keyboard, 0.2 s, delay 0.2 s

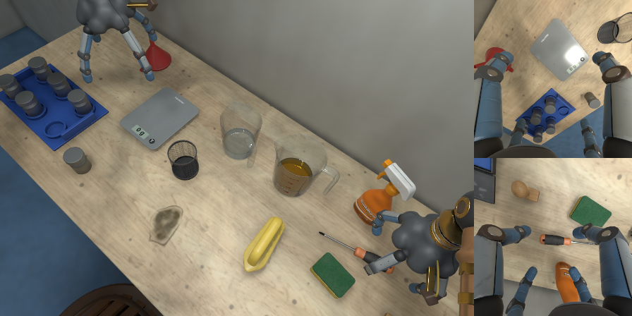R 400 706 157, 0 100 0, -39 0 92, 117, tips 0 -71 179, 65 0 179, 0 65 179, -65 0 179. L -287 579 654, 0 100 0, 77 0 -64, 195, tips 0 110 179, 110 0 179, 0 -110 179, -110 0 179. Camera 823, 4 86 51, 100 -4 0

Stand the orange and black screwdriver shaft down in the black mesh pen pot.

R> d2 f12 w3 e2 l1 x20 thumb 0 4 1 index 4 0 1 middle 0 4 1 ring -4 0 1 L> a16 f1 w14
